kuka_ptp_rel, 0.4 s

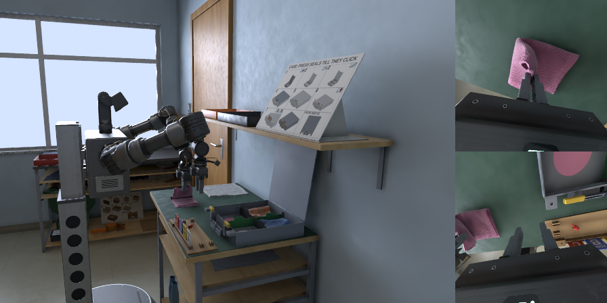R joints 121 37 -112 123 -70 19 -3, 450 -232 923, 0 7 -100, -3 -100 -7, 35. L joints 116 -10 -117 100 -66 24 15, 441 6 860, -1 19 -98, -2 -98 -19, 6. Torso joints 617. Base. Camera -53 -1699 1381, 40 90 -17, 91 -40 1

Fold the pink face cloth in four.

L: PTP_REL {A1 -2.91, A2 -6.19, A3 -1.52, A4 -7.07, A5 -0.49, A6 0.74, A7 -0.70}
L: GRIP(6.4)
